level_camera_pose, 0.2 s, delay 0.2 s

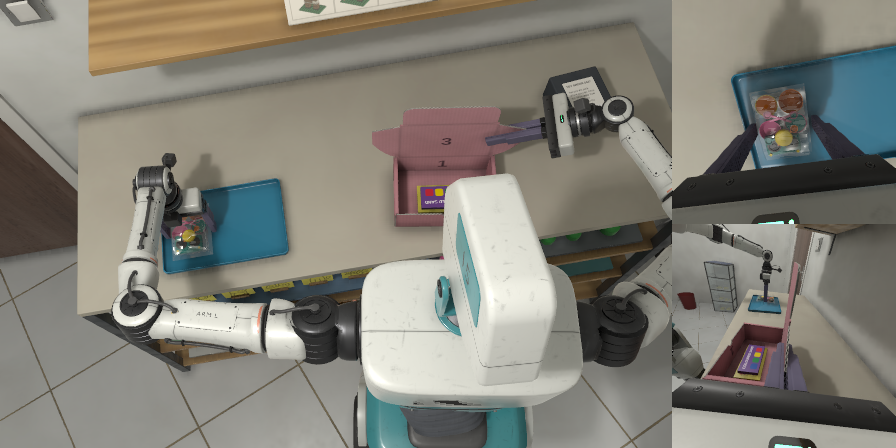R 258 1246 706, -94 34 2, 2 0 100, 2. L -448 1378 561, -1 100 0, 99 1 13, 100. Base. Camera 2240, -7 92 38, 100 7 0
R564811426406534502502500600002 L388844390499600500599501513100 B500500500

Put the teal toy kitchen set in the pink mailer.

R564811426406534502502500600000 L388844390499600500599501513095
